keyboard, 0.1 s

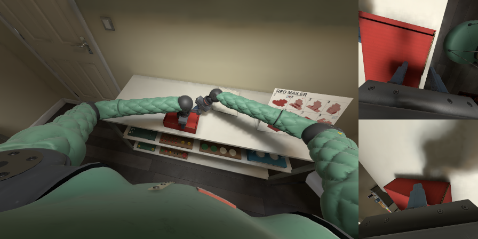R 107 701 584, -63 78 6, 73 61 -29, 0. L 33 673 444, 2 100 7, -27 7 -96, 52. Base. Head 12 54. Camera 759, 0 82 58, 100 0 0

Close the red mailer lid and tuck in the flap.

L> r3
